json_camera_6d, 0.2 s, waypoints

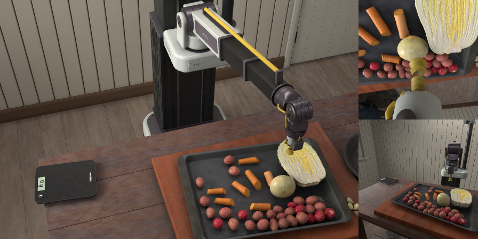R 366 109 1686, 0 70 71, 96 -20 19, 40. Camera 1482, 0 -70 -71
{"arm": {"position": [0.366, 0.109, 1.686], "rotation": [-0.279, -0.685, 0.673, 0.960, -0.201, 0.193], "gripper": 0.040}}

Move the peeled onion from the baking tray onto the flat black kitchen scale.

{"arm": {"position": [0.366, 0.140, 1.678], "rotation": [-0.279, -0.683, 0.675, 0.960, -0.200, 0.194], "gripper": 0.040}}
